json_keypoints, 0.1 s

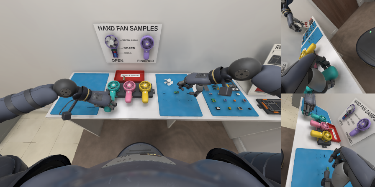R 400 -250 124, 0 0 -100, 61 79 0, 15, tips 18 26 106, 17 68 108, 6 43 74, -10 40 66, -21 39 60. L 370 174 43, 18 0 -98, 6 100 1, 31, tips 15 -24 124, 24 -70 125, 7 -70 125, -10 -42 57, -22 -41 51. Base. Head -2 55. Camera 122 -3 522, 57 -2 -82, -4 -100 0
{"right": {"points": [399.8, -250.2, 244.1, 389.0, -263.6, 124.1, 410.3, -236.3, 124.1], "thumb": [17.5, 26.2, 105.8], "index": [17.2, 68.4, 107.5], "middle": [6.4, 43.2, 74.1], "ring": [-9.7, 40.0, 66.1], "little": [-21.4, 39.2, 59.6]}, "left": {"points": [348.4, 173.4, 160.6, 371.3, 199.0, 42.9, 368.3, 148.1, 42.3], "thumb": [15.1, -24.1, 124.2], "index": [23.8, -69.9, 125.2], "middle": [6.7, -70.0, 124.9], "ring": [-9.9, -41.7, 56.7], "little": [-21.8, -41.5, 50.8]}, "base": [0.0, 0.0, 0.000], "head": [-0.035, 0.960]}

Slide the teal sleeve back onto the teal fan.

{"right": {"points": [400.1, -250.1, 244.0, 389.2, -263.6, 124.0, 410.6, -236.1, 124.1], "thumb": [17.5, 27.1, 105.4], "index": [17.2, 68.3, 107.5], "middle": [6.5, 43.2, 74.2], "ring": [-9.8, 40.1, 65.3], "little": [-21.2, 39.3, 59.7]}, "left": {"points": [340.0, 163.3, 158.2, 369.4, 180.5, 41.8, 367.6, 144.4, 41.6], "thumb": [19.9, -63.3, 107.5], "index": [21.1, -49.1, 118.5], "middle": [5.6, -49.4, 116.8], "ring": [-10.7, -42.4, 56.0], "little": [-21.5, -41.5, 50.6]}, "head": [-0.033, 0.958]}
